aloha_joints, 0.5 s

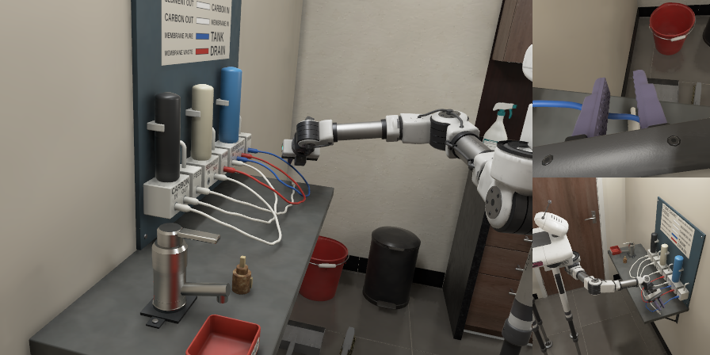R joints 82 101 -101 87 -134 74 92, 729 -538 78, 22 -78 -58, -97 -26 -2, 25. Torso joints 580. Camera 569 839 466, 17 -93 -31, -98 -20 7
[1.433, 1.764, -1.758, 1.519, -2.340, 1.288, 1.605, 0.23, 0.580]

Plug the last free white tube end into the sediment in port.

[1.431, 1.698, -1.815, 1.603, -2.435, 1.330, 1.725, 0.23, 0.580]
